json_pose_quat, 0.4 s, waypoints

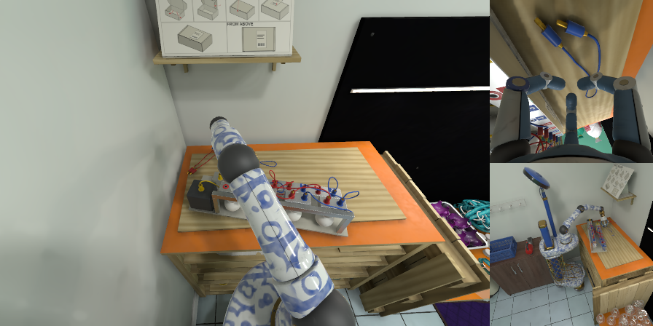R 669 131 931, 14 -31 -94, 63 -70 33, 21, tips 0 -19 132, 16 9 132, -16 9 132. Base. Head -3 46. Camera 20 147 1597, 70 -4 -72, -5 -100 0
{"arm": {"position": [0.669, 0.131, 0.931], "rotation": [0.175, 0.922, 0.345, 0.011], "gripper": 0.021, "thumb": [0.000, -0.019, 0.132], "index": [0.016, 0.009, 0.132], "middle": [-0.016, 0.009, 0.132]}, "base": [0.000, 0.000, 0.000], "head": [-0.052, 0.800]}

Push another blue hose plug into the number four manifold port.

{"arm": {"position": [0.714, 0.149, 0.936], "rotation": [0.069, 0.813, 0.574, 0.068], "gripper": 0.017, "thumb": [0.000, -0.018, 0.132], "index": [0.013, 0.008, 0.131], "middle": [-0.013, 0.007, 0.130]}, "head": [-0.052, 0.801]}
